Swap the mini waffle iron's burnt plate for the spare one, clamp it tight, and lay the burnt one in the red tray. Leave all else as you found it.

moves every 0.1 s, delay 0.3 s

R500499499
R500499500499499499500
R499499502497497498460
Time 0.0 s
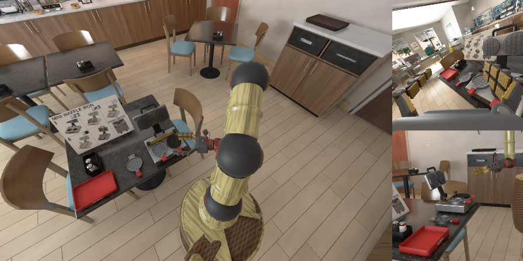C554 R470679355400507506508535593132e538570345

R497502507492491495460
R495505513486484490460
R493507519482480485500
R492508523480479480460
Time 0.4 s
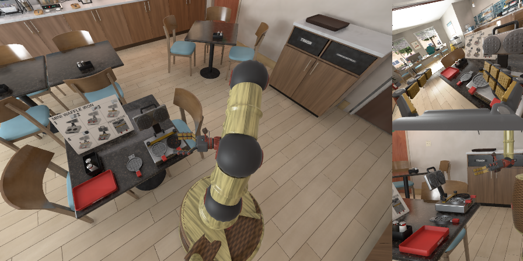C554 R469680357401511499504541591131e536568346

R492509524482480475460
R493509525485483471460
R493509525489487468460
R493510526493490465460
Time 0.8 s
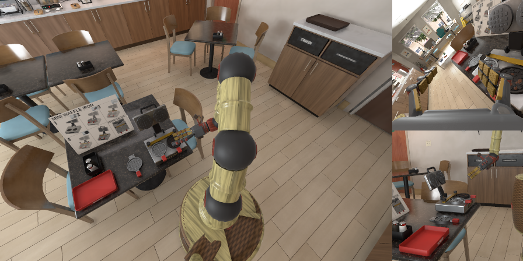C554 R466684366413533463493567574101e524565350

R492510527498494464460
R492510529504498464466
R493511530510502465500
R493511531515505466500
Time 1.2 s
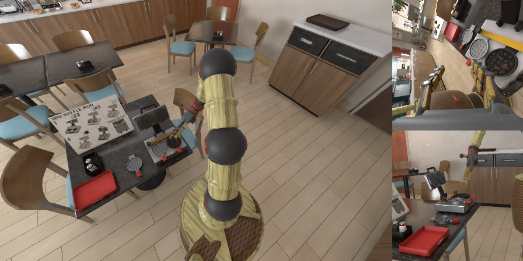C554 R464689378446564445519573566064e510563351

R492511531521508470500
R492511533526511476500
R493512530526512482500
R494514525524511488500
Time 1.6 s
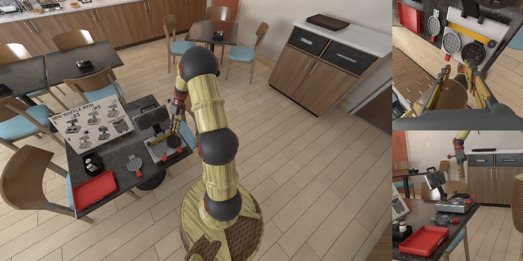C554 R462694391480589459550545574039e500561347

R495516517518507494500
R497518508509504498500
R500516502
R502510500501500500500
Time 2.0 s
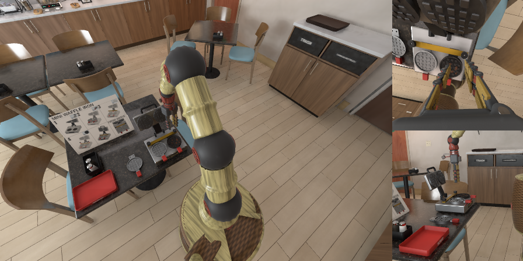C554 R458701406500600497568502573039e491558340

hold
hold
hold
hold
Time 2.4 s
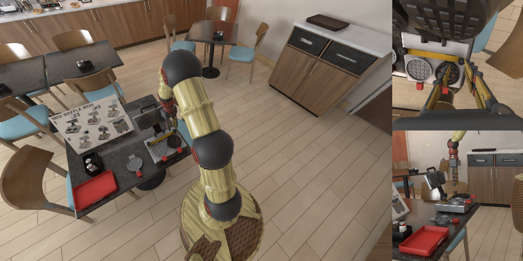C554 R458707407500600500569500572039e489560341

R500500499
hold
hold
hold
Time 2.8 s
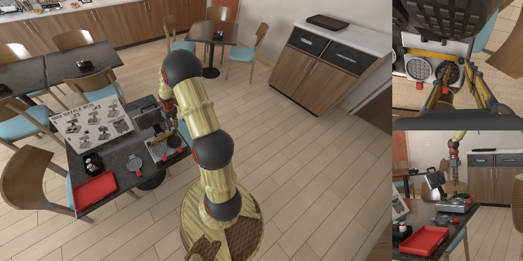C554 R458707407500600500569500572039e489560342

hold
hold
R501497498
R501496497
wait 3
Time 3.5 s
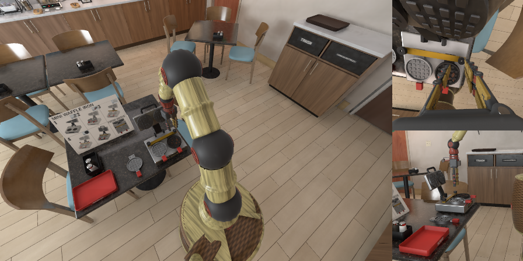C554 R458706406500600500569500572039e490560341

R500500500
R501503501500501500500
R503508503
R505512505500501500500
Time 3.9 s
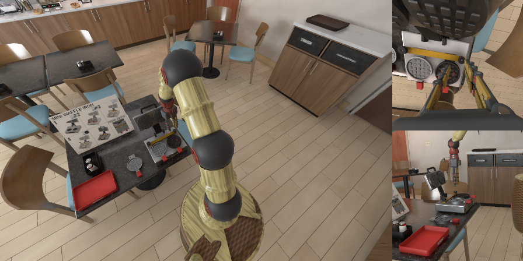C554 R458706406500600500569500572039e489560341

R505516505500502500500
R503518504
R502519502
R501517500501500500477
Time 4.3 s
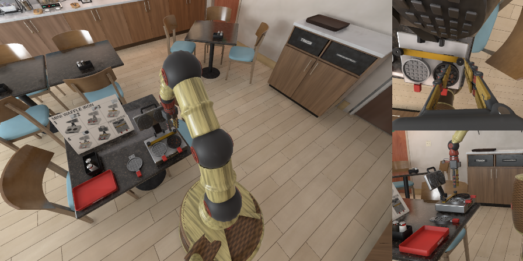C554 R459711408500600499571500571039e489564345

R501511499
R500504499
hold
R500499498500497500500
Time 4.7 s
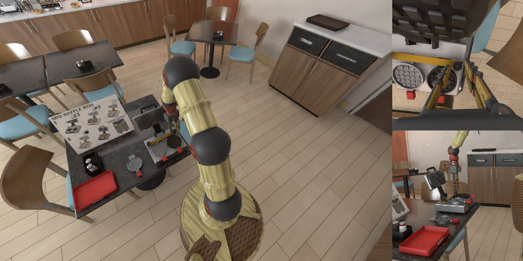C554 R460719409500600499571500570039e488568348

R500498498500482500500
R500498499501466500500
R500498499501454500500
R500498499500447500500
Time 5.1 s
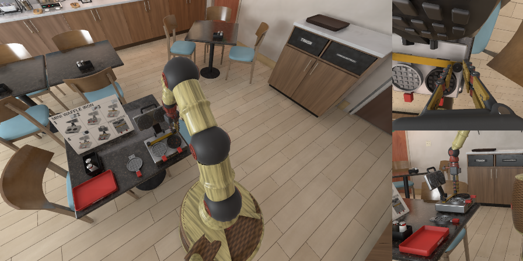C554 R460720409500600500567500574026e488569349

R500498498500445500500
R500498498501445500500
R500498498501446500500
R500498498501446500500
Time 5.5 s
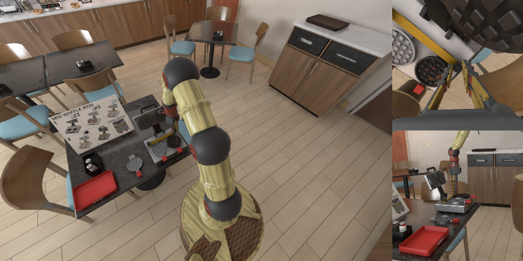C554 R460720409500600500502500600025e488569349

R500498497501445500500
R500498497501445500500
R500498497500445500500
R501498497500445500500
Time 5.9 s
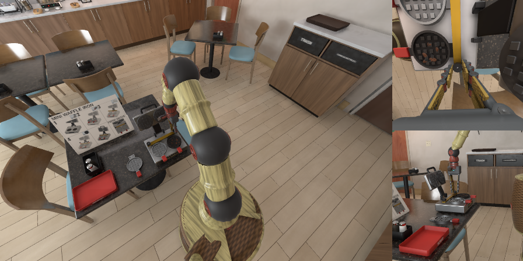C554 R460720409500600500435500576025e488569349

R501498496500445500500
R501498496500445500500
R501498496500445499500
R502498496500445499500
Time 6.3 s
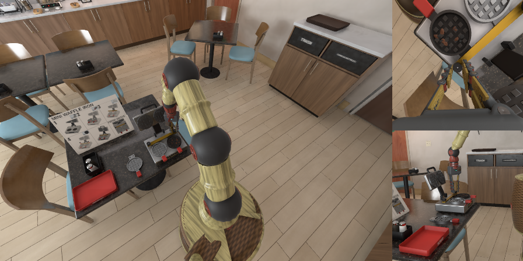C554 R460720409500600500400500493025e488569348

R502498497500446499500
R502498497501446499500
R502498497501445499500
R502498497501445499500
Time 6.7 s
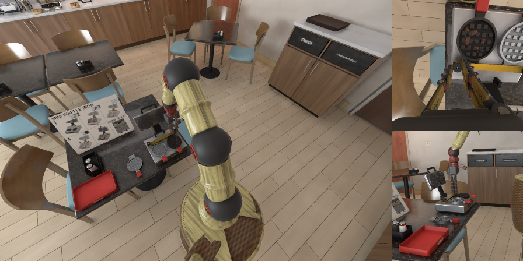C554 R460720409499600500439499421025e488569348

R502498497501445499500
R502498498501445499500
R502498498501445499500
R502498498501446499500
